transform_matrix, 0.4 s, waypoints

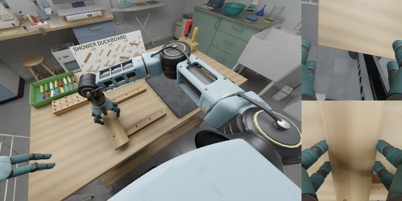R 463 -6 57, 0 0 -100, 0 -100 0, 63, tips 19 -38 131, 19 41 131, -19 41 131, -19 -39 131. L 330 272 153, 0 0 -100, 20 -98 0, 112, tips 19 66 131, 19 -66 131, -19 -66 131, -19 66 131. Base. Head -32 53. Camera 117 -38 553, 51 -33 -80, -54 -84 0
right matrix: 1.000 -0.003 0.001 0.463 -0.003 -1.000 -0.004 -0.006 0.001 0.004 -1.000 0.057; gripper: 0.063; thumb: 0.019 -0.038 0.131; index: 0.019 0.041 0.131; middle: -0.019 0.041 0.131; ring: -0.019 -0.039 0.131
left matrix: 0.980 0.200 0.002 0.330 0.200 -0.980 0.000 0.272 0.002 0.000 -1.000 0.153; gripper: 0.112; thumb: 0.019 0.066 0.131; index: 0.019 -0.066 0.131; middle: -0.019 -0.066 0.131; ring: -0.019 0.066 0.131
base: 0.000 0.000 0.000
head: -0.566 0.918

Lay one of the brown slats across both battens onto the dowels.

right matrix: 1.000 -0.005 0.001 0.463 -0.005 -1.000 -0.001 -0.007 0.001 0.001 -1.000 0.057; gripper: 0.071; thumb: 0.019 -0.043 0.131; index: 0.019 0.045 0.131; middle: -0.019 0.045 0.131; ring: -0.019 -0.043 0.131
base: 0.000 0.000 -0.001
